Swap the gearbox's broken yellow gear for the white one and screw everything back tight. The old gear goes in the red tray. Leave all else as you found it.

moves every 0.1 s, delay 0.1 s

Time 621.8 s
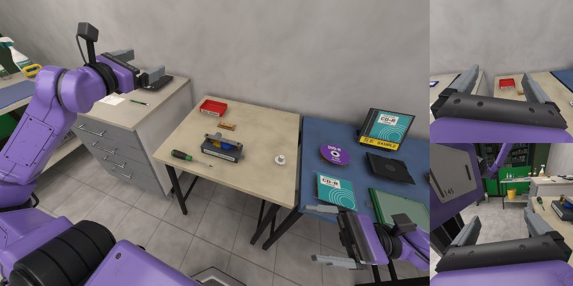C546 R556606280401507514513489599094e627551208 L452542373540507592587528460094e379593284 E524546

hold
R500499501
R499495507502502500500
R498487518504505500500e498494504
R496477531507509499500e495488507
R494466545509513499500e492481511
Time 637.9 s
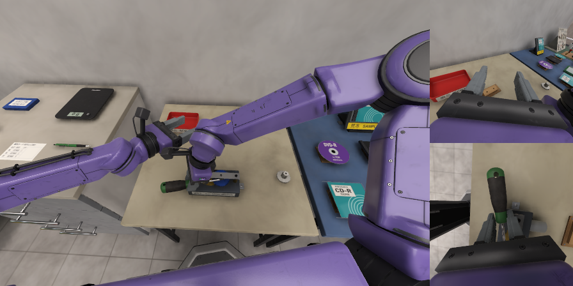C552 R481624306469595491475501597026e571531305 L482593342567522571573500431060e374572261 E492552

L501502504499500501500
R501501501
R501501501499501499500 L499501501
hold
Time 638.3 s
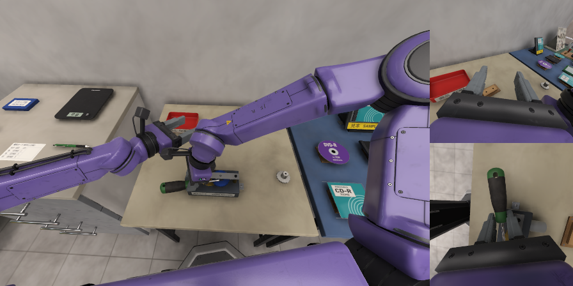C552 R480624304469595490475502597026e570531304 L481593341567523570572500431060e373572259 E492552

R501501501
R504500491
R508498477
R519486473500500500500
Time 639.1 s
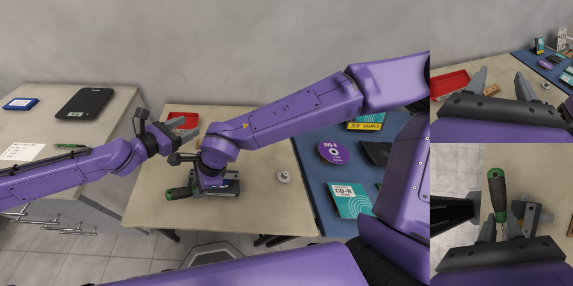C552 R488617297469594490474502597026e581528298 L481593341567522571573500431060e373572259 E492552

R532482551498487502500e532521499
R526491560498485502500e518522507
R524495564498484503500e509521511
R524497565498484503500
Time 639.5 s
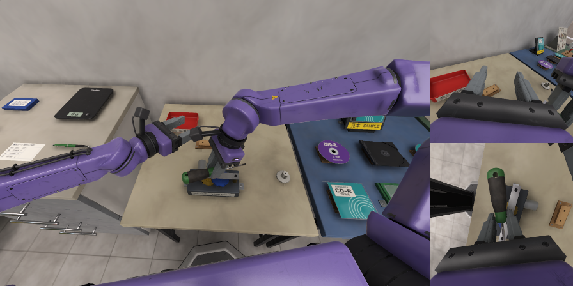C552 R499609310468593484461503592026e594533296 L481593341567523571573500431060e373572259 E492552

R523497566498485503500
R523497566499485504500
R522497566499485504500
R521496566499485505500
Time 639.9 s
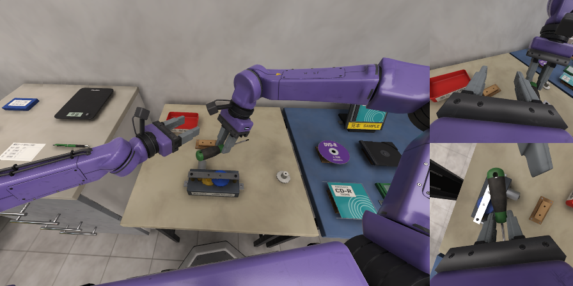C552 R507608331469592476446503584026e593539300 L481593341567523571573500431060e373572259 E492552

R518495566499485505500
R502491557499487504500
R480485545499490503500
R463481528500493502500
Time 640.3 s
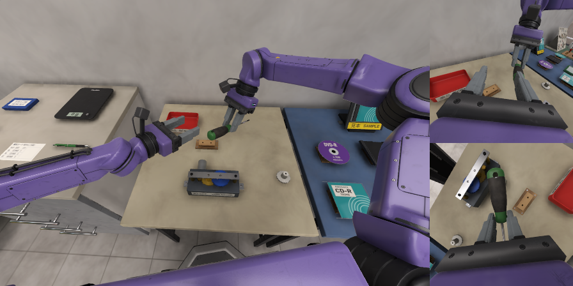C552 R512606354468589468431501573026e581545309 L481593341567523571573500431060e373572258 E492552

R457482515
R467487505
R481492501
hold
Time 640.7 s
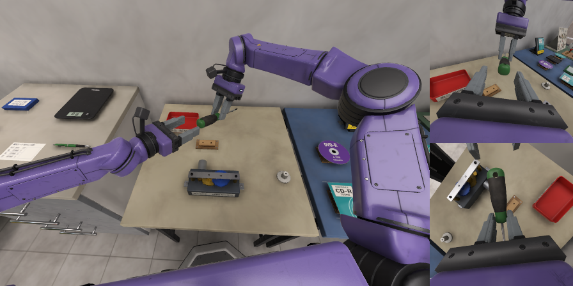C552 R500601359469589467428501569026e570546312 L481593341567523571573500431060e373572259 E492552

hold
hold
R499500500
hold
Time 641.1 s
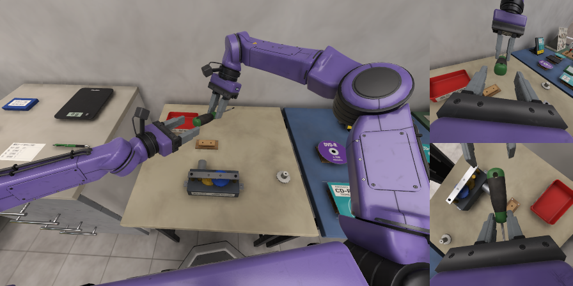C552 R499600359468589467428500569026e569546312 L481593341567523571573500431060e373572259 E492552

hold
hold
L509502508500502500500
L517505517499503500500
L526508527499505500500
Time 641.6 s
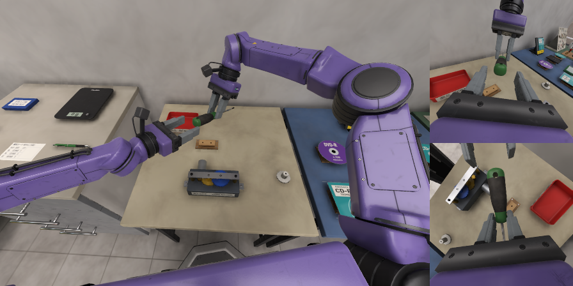C552 R499600359469589467428500569026e569546312 L482593342568523570572500431060e374572262 E492552

L529509531499505500500
L528508529
L524507523
L516504515
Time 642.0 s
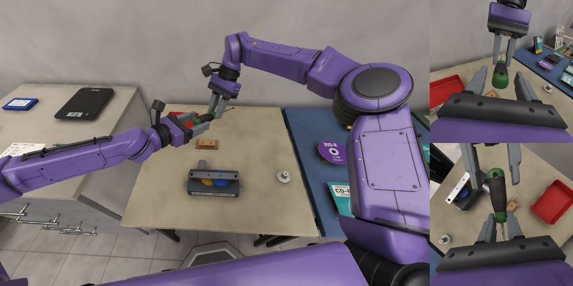C552 R499600359469589467428500569026e569546312 L490596351571523567569499427060e380572270 E492552

hold
hold
hold
hold
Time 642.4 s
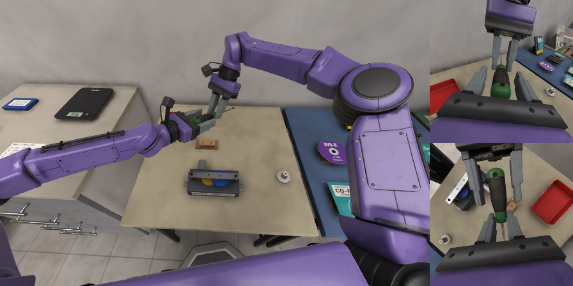C552 R499600359469589467428500569026e569546312 L494597355571523566568499427060e384573275 E492552

L500500499500500500468
hold
hold
hold
hold
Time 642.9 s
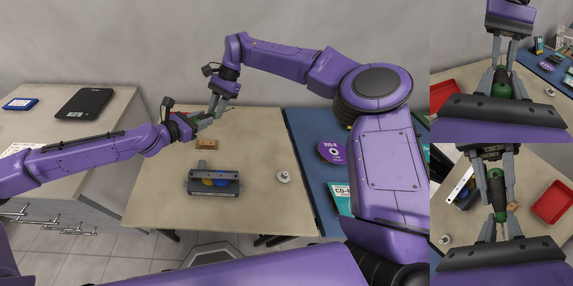C552 R499600359469589467428500569026e569546312 L494597354571523566568499427035e384573275 E492552

hold
R500500500500500500524 L500500500500500500490
hold
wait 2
R503492503
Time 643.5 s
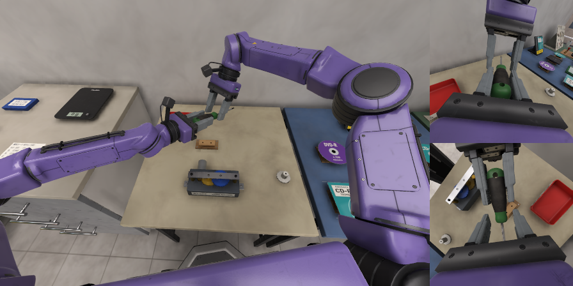C552 R499600359469589467428500569050e569546312 L494597354571523566568499427035e384573275 E492552

R508478508
R516469511500504498470
R523469508500509496500e505483492
R526478502499515493500
